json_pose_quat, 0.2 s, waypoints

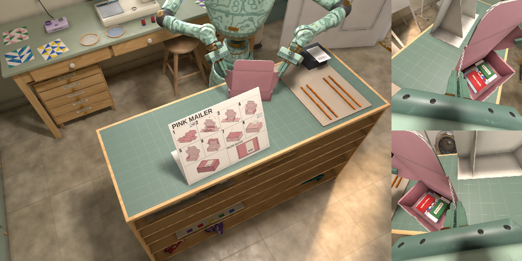R 535 34 151, 48 56 -68, 78 -62 5, 2. L 490 288 152, 64 -36 -68, -52 -85 -5, 2. Base. Camera 1644 225 1220, -56 -18 -81, -26 96 -4
{"right": {"position": [0.535, 0.034, 0.151], "rotation": [0.155, -0.819, -0.409, -0.372], "gripper": 0.002}, "left": {"position": [0.490, 0.288, 0.152], "rotation": [0.089, 0.878, -0.259, 0.393], "gripper": 0.002}, "base": [0.000, 0.000, 0.000]}

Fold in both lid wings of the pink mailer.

{"right": {"position": [0.515, 0.055, 0.144], "rotation": [0.064, -0.876, -0.169, -0.448], "gripper": 0.000}, "left": {"position": [0.477, 0.263, 0.146], "rotation": [-0.010, 0.892, -0.007, 0.452], "gripper": 0.000}}
